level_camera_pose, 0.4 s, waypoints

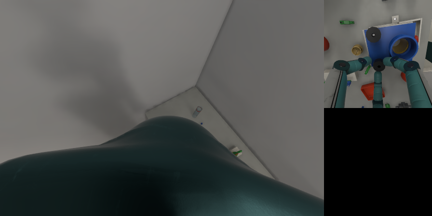R 406 818 -160, 2 100 -1, -99 2 15, 30, tips 0 -25 152, 18 11 152, -21 12 153. Base. Camera 962, 0 91 42, 100 0 0
R601705210502600499401502515030t500500500i500500500m500500500 B500500500

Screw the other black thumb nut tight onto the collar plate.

R601703209502600500401502515038t500499500i509504501m500501500
